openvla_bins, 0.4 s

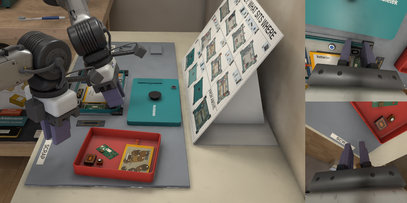R -193 64 733, -1 84 54, 78 34 -53, 17. L -93 -10 918, 33 80 50, -1 53 -85, 25. Base. Camera 518, 1 -85 -53

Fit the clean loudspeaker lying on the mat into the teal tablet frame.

128 128 128 128 128 128 45 128 130 129 128 128 128 0 128 128 128
